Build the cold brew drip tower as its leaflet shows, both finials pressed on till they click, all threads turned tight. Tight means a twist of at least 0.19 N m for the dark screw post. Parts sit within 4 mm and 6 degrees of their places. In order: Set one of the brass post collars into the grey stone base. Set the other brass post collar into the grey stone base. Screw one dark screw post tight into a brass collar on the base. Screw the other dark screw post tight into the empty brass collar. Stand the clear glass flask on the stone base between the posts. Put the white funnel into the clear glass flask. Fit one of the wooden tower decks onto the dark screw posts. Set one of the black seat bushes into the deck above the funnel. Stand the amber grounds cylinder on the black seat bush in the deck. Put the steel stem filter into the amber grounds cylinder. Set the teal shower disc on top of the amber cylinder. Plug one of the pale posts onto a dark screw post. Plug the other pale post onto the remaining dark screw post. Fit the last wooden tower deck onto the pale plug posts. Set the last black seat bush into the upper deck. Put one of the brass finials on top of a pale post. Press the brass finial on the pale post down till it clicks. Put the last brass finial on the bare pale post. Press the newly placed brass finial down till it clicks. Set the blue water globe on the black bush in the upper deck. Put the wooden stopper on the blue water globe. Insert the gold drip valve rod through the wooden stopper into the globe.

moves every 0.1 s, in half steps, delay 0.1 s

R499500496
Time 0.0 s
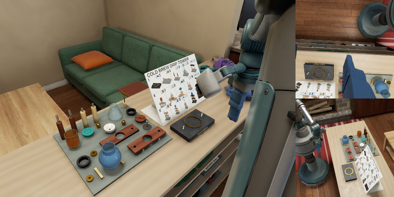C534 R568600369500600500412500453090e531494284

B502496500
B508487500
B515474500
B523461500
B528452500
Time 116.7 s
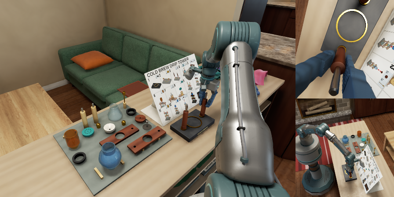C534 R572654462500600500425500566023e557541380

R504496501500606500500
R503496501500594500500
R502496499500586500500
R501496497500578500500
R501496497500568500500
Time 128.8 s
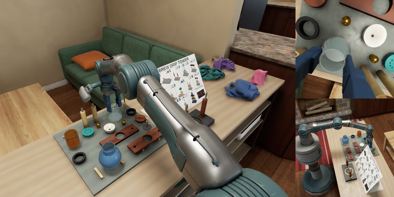C534 R448663458500600500428500430049e492570378

hold
R503496497500500500490
hold
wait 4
R503474495
R510450493
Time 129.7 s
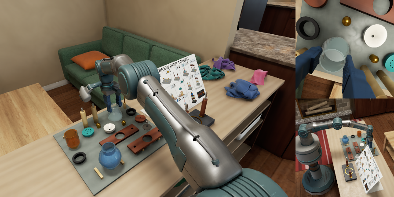C534 R448663458500600500428500430049e492570378

R533426485
R561420474
R588422466
R603432459
R612438456
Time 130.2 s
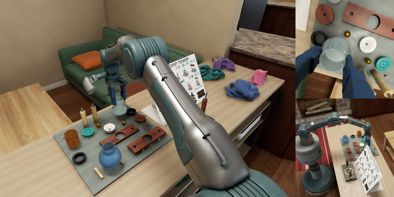C534 R458647454499600500428500430049e499548374

R612440456499502498500
R611440459
R612440463
R616440468497502499500
R617442474
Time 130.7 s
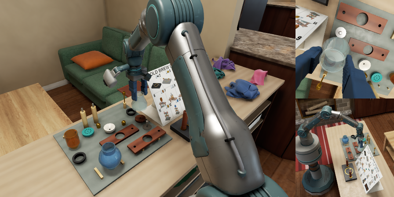C534 R486632444499600501428500431049e515522363

R620446481
R620448488499502498500
R622450495
R622452501499502498500
R624458507
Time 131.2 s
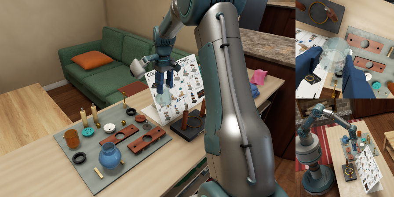C534 R516619439499600500427499432049e531511354

R626468513499502498500
R619496513
R609528512499502498500
R582568508
R554600506
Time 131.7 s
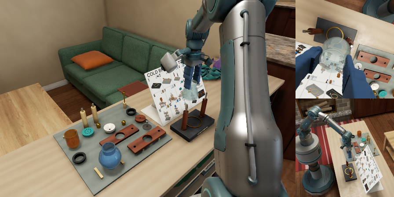C534 R547616441499600499426498433049e544511355

R525618500
R508616500
R499600496500502500500
R497582497
R499558498
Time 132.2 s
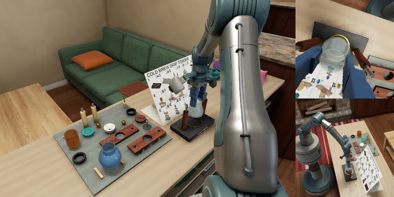C534 R555643442499600498425498433049e548521366

R499540498
R499518498
R499504496
hold
hold
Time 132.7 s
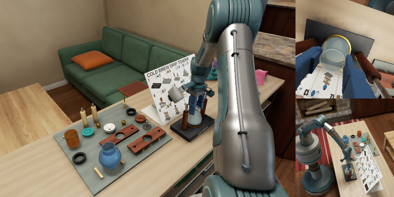C534 R555653442499600498425498434049e548526371

hold
hold
R497496499
R495496497
hold
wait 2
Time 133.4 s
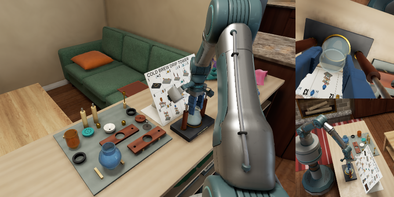C534 R554653442499600498425498434049e548526371

hold
R502500499
R502504499
R502506499
R500506500
R499506498
R499506498
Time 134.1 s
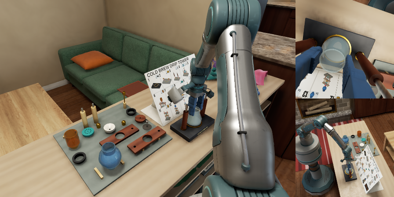C534 R554655443499600498425498434049e548527371

R499504498
R499504498
R499504498
R499506496
hold
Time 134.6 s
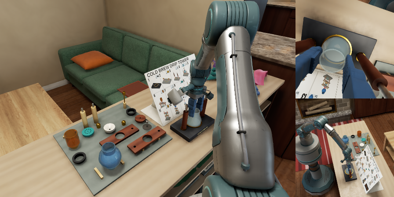C534 R554657443499600498425498434049e548529372

R499502496500500500500
hold
hold
R499500496
R499498496500500500511
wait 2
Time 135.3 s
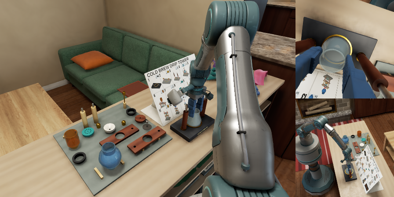C534 R554657443500600499425499434052e548529372

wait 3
R499494496
R496488495
R496468495
R496444495
R492410496500498500500
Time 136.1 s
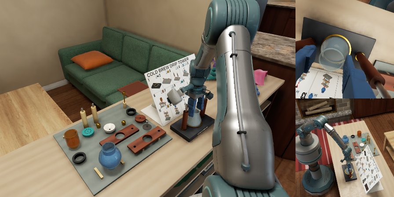C534 R554655442500600499425499434060e548527371

R479390494500496500514
R453388492500494500500
R422406487500492500500
R393446481500490500500
R376486478500490500500
